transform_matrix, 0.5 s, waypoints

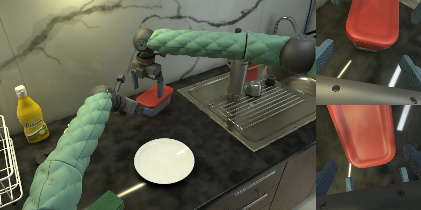R 997 139 111, 0 0 -100, -92 -40 0, 110. L 970 200 71, 31 -72 -62, -92 -39 0, 110. Camera 205 543 670, 71 -40 -58, -51 -86 -3
right matrix: 0.396 -0.918 0.004 0.997 -0.918 -0.396 -0.003 0.139 0.004 -0.003 -1.000 0.111; gripper: 0.110
left matrix: 0.240 -0.919 0.312 0.970 -0.566 -0.394 -0.724 0.200 0.788 -0.003 -0.615 0.071; gripper: 0.110

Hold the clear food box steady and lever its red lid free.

right matrix: 0.397 -0.918 0.003 0.998 -0.918 -0.397 -0.003 0.137 0.004 -0.002 -1.000 0.076
left matrix: 0.241 -0.919 0.313 0.988 -0.567 -0.395 -0.723 0.156 0.788 -0.003 -0.616 0.022
